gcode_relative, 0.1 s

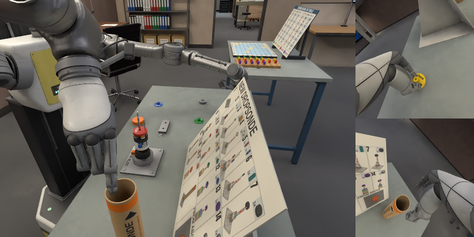R 711 -383 313, 0 0 -100, 70 -71 0, 48, tips 11 7 134, 16 95 135, 7 47 80, -11 43 71. L 816 301 21, -8 -12 -99, -67 74 -3, 6, tips 16 -35 134, 17 -67 135, 7 -47 76, -11 -43 67. Base. Camera 933 -574 566, -38 77 -52, 90 43 -1

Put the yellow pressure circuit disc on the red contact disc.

T1 G91 G1 X0.0 Y0.0 Z0.0 A0.0 B0.0 C0.0 S47.9
T2 G91 G1 X-2.5 Y-2.9 Z12.1 A0.0 B0.0 C0.0 S0.0
T2 M100 (ring) 0.0 0.0 -1.0
